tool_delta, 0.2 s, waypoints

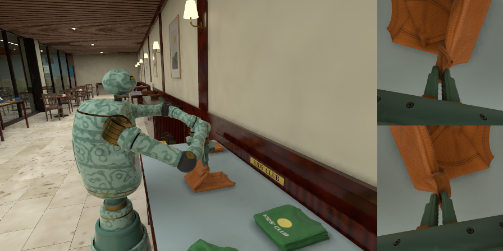R 79 495 1152, 7 100 2, 96 -7 26, 8. L 40 497 1306, 7 100 3, -96 8 -27, 8. Base. Camera 659, -1 23 97, 100 3 0

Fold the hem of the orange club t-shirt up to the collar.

R500536522495500500498 L500463522505500500499 B500500500
